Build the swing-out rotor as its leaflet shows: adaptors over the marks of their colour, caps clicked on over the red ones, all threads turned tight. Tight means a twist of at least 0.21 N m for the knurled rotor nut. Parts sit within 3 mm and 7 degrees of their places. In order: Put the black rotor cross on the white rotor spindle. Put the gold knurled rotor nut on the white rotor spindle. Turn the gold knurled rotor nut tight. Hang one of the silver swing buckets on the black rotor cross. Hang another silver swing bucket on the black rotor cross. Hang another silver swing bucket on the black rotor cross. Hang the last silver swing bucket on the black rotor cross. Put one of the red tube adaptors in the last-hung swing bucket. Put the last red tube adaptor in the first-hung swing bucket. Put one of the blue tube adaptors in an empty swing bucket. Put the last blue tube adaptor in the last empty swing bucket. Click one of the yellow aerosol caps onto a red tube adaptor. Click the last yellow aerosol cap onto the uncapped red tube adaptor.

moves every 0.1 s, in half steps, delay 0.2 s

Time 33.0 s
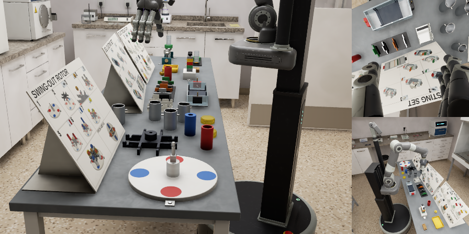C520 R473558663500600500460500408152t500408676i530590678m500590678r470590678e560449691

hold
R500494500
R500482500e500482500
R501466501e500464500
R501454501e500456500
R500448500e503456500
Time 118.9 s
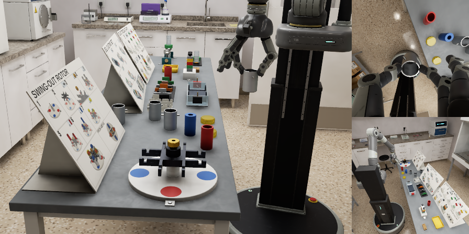C520 R561569562500600500413499549040t500467675i530595676m500530678r470595676e610432613

B538499456
R495504494501502499500 B548498446
B555497437
B559496432
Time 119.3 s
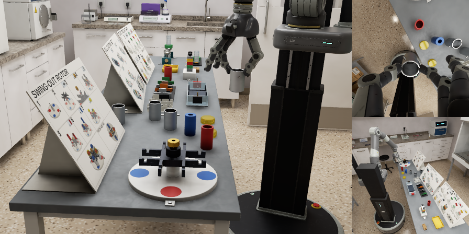C520 R544569557500600500420500560040t500467675i530595676m500530678r470595676e599432603

B561496432
B559497434
B554497440
B546498447
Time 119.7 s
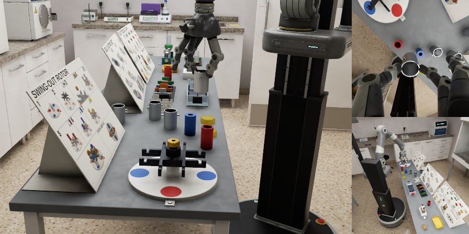C520 R513569554500600500434500575040t500467675i530595676m500530678r470595676e577432587

B536498460
B524499474
B510500490
R506496500
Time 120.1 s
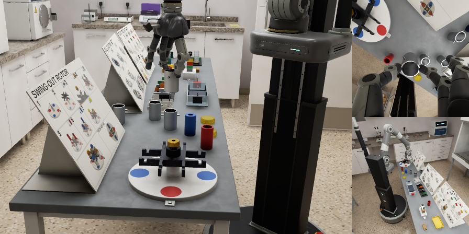C520 R494569555500600500445500583040t500467675i530595676m500530678r470595676e562432580

hold
hold
hold
hold
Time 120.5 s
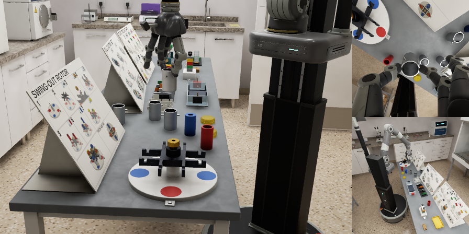C520 R495569555500600500445500583040t500467675i530595676m500530678r470595676e562432579

hold
hold
hold
R500500489500492500500
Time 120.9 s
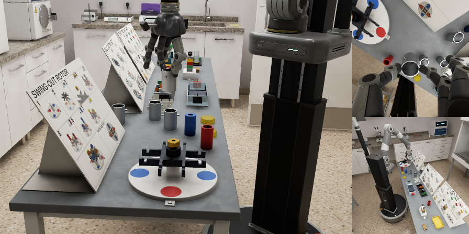C520 R494569555500600500445500583040t500467675i530595676m500530678r470595676e561432579

R501498472500482500500
R503498445500466500500
R504500419500452500500
R505500397500436500500
